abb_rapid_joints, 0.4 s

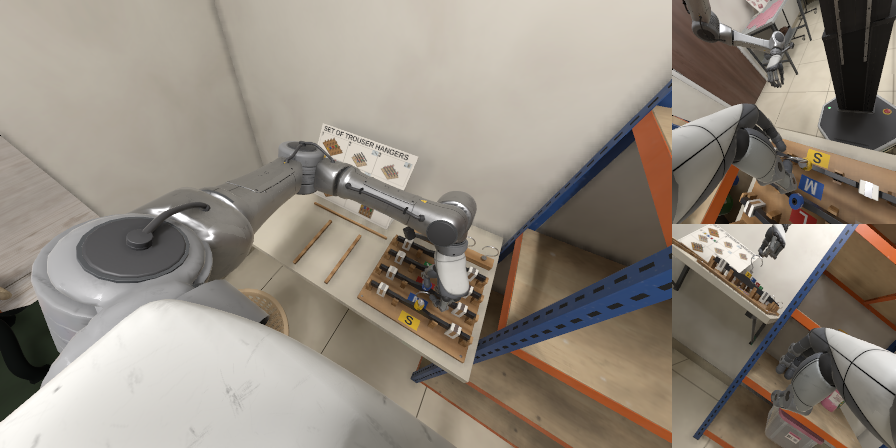R joints -2 59 -116 91 -83 -95 149, 98 -330 812, 49 5 -87, 87 7 50, 26, tips 15 30 134, 25 71 135, 6 72 136, -11 72 131. L joints 63 32 -72 115 87 -71 -42, 445 -32 1027, 11 13 -99, 67 73 16, 7, tips 17 -34 122, 18 -67 124, 7 -47 80, -11 -43 71. Torso joints 900. Base. Head 33 51. Camera 117 40 1593, 53 35 -78, 55 -84 0
T_ROB_R: MoveAbsJ [-1.7,58.9,-116.1,91.2,-83.5,-95.0,148.6], vmax, fine, tool0;
T_ROB_R: g_MoveTo 25.6;
T_ROB_R: Set_thumb [15.1,29.6,134.1];
T_ROB_R: Set_index [25.1,71.2,135.3];
T_ROB_R: Set_middle [6.5,71.6,135.5];
T_ROB_R: Set_ring [-11.1,72.1,131.2];
T_ROB_L: MoveAbsJ [63.4,31.7,-72.5,115.3,87.2,-71.3,-42.0], vmax, fine, tool0;
T_ROB_L: g_MoveTo 6.5;
T_ROB_L: Set_thumb [17.0,-34.2,122.1];
T_ROB_L: Set_index [18.2,-67.0,123.9];
T_ROB_L: Set_middle [7.1,-46.8,80.1];
T_ROB_L: Set_ring [-10.9,-43.3,71.0];
Set_torso [900.0];
Set_base [0.0,0.0,0.0];
Set_head [33.1,50.9];

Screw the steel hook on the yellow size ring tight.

T_ROB_R: MoveAbsJ [-1.7,58.9,-116.1,91.1,-83.5,-95.0,148.7], vmax, fine, tool0;
T_ROB_R: g_MoveTo 25.7;
T_ROB_R: Set_thumb [15.3,30.1,134.2];
T_ROB_L: MoveAbsJ [51.1,34.0,-70.6,126.8,49.8,-72.3,20.7], vmax, fine, tool0;
T_ROB_L: g_MoveTo 6.0;
T_ROB_L: Set_thumb [16.9,-34.8,122.1];
T_ROB_L: Set_index [17.8,-66.8,123.6];
T_ROB_L: Set_middle [6.2,-46.7,79.6];
T_ROB_L: Set_ring [-10.9,-43.6,70.6];
Set_base [-0.1,0.0,0.0];
